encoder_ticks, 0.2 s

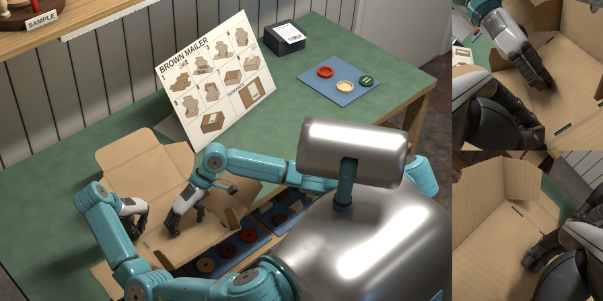R joints 63 0 -49 66 60 -73 -39, 545 72 797, 1 0 -100, 12 99 0, 57, tips 15 8 124, 20 79 125, 4 81 125. L joints 63 20 -21 63 67 -97 -68, 592 201 835, -1 0 -100, -7 100 0, 0, tips 15 -38 124, 21 -49 125, 4 -53 125. Torso joints 227. Base. Camera -410 734 2197, 55 -46 -69, -65 -76 -1
2765,2044,1493,2798,2726,1217,1604,57,15,8,124,20,79,125,4,81,125,2759,2276,1809,2767,2808,941,1269,0,15,-38,124,21,-49,125,4,-53,125,227,0,0,2048

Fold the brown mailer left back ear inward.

2756,2040,1484,2779,2722,1225,1591,55,16,12,124,21,82,126,4,81,125,2743,2283,1811,2797,2805,948,1274,0,19,-65,111,19,-30,116,4,-42,119,226,0,0,2048
